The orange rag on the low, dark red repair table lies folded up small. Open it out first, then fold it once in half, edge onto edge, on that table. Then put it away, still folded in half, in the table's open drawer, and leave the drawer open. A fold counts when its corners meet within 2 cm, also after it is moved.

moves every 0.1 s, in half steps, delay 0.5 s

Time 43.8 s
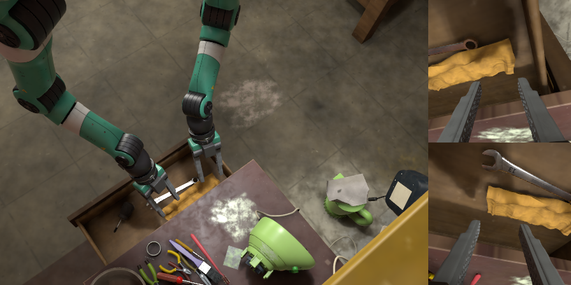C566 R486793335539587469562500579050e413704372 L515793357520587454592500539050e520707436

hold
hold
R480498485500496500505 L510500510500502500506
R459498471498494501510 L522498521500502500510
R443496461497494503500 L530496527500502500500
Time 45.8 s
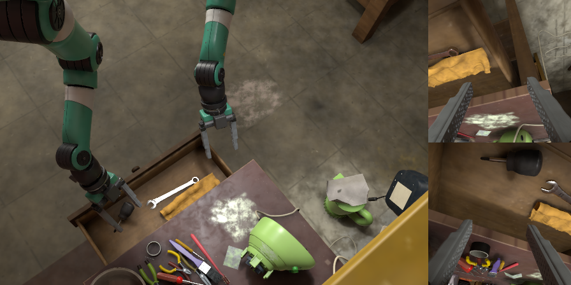C566 R462786322543584466554507584070e439702394 L524786371519585450594500535071e520703453

hold
hold
hold
hold
hold
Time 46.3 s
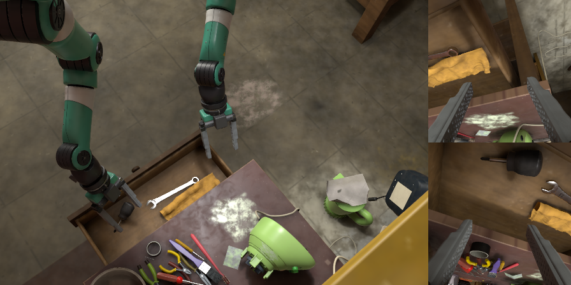C566 R462786322543584465554507584070e438702395 L524786371519585450593500536071e520703453

hold
hold
hold
hold
hold
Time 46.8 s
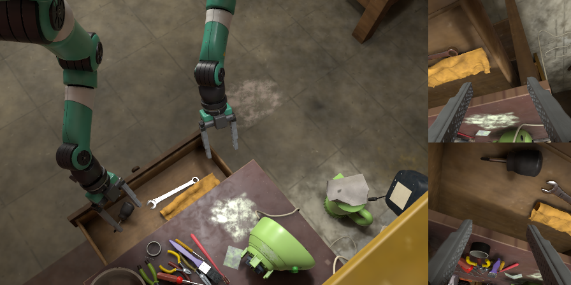C566 R462786322543584465554507584070e438702395 L524786371519585450593500536071e520703453

done
